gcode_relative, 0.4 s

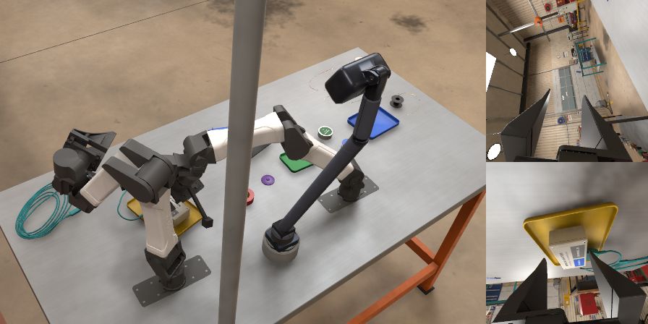R 236 189 56, 49 13 -86, -27 96 -1, 75. L 412 299 203, 70 -71 5, 35 28 -90, 57. Camera -646 619 1227, 57 -41 -71, -54 -84 6

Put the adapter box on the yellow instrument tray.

T1 G91 G1 X0.8 Y-34.7 Z52.0 A0.7 B0.0 C-0.3 S74.8
